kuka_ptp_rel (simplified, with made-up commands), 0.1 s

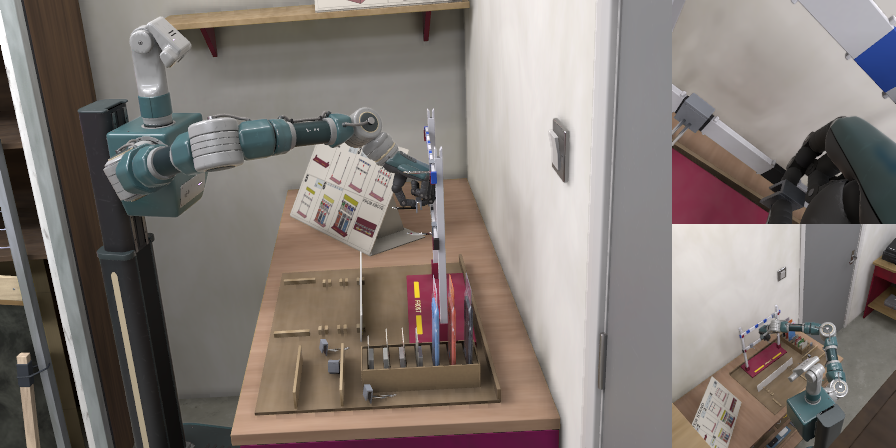R joints 113 28 -111 81 81 -54 44, 690 -54 261, 7 -5 -100, 97 24 6, 2, tips 18 34 106, 18 57 107, 6 45 63, -10 43 56, -22 41 51. Torso joints 664. Base. Camera 1058 -1730 903, -30 88 -36, 95 29 -8

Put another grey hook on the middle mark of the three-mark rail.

PTP_REL {A1 -0.02, A2 -0.15, A3 0.07, A4 -0.22, A5 0.07, A6 -0.05, A7 -0.11}
GRIP(0.0)
